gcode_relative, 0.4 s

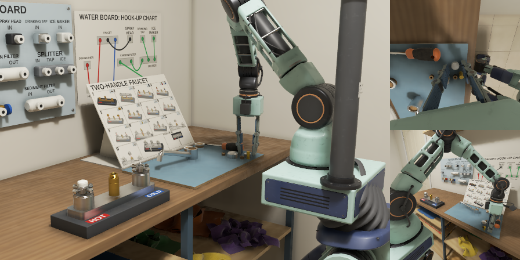R 388 -299 38, -1 0 -100, -97 -26 1, 36. Base. Camera -403 1182 467, 55 -81 -21, -82 -57 1

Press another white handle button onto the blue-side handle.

G91 G1 X0.0 Y-0.5 Z-2.7 A0.1 B0.1 C0.0 S0.5
